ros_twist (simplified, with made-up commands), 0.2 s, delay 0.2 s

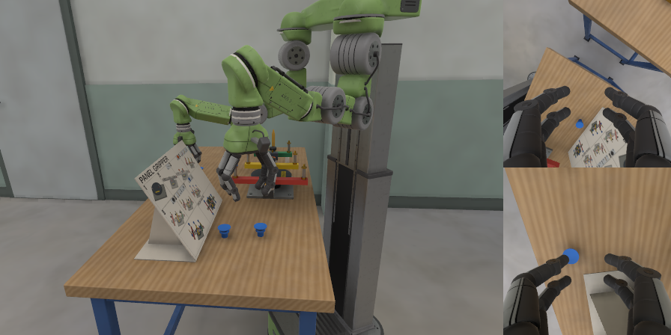R 529 -322 133, 0 0 -100, -85 52 0, 52, tips 18 -34 146, 18 34 146, -18 34 146, -18 -34 146. L 492 400 294, 0 -1 -100, 100 7 0, 51, tips 18 33 147, 18 -33 147, -18 -34 146, -18 34 147. Base. Camera 695 1012 572, -31 -89 -33, -94 34 -2

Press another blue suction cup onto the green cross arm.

right_twist: {linear: {x: 0.051, y: -0.014, z: -0.067}, angular: {x: 0.00, y: 0.00, z: 0.35}}
right_gripper: {position: 0.053}
right_thumb: {thumb_x: 0.000, thumb_y: 0.000, thumb_z: 0.000}
right_index: {index_x: 0.000, index_y: 0.000, index_z: 0.000}
right_middle: {middle_x: 0.000, middle_y: 0.000, middle_z: 0.000}
right_ring: {ring_x: 0.000, ring_y: 0.000, ring_z: 0.000}
left_twist: {linear: {x: 0.000, y: 0.000, z: 0.000}, angular: {x: 0.00, y: 0.00, z: 0.00}}
left_gripper: {position: 0.051}
left_thumb: {thumb_x: 0.000, thumb_y: 0.000, thumb_z: 0.000}
left_index: {index_x: 0.000, index_y: 0.000, index_z: 0.000}
left_middle: {middle_x: 0.000, middle_y: 0.000, middle_z: 0.000}
left_ring: {ring_x: 0.000, ring_y: 0.000, ring_z: 0.000}
cmd_vel: {linear: {x: 0.000, y: 0.000}, angular: {z: 0.00}}
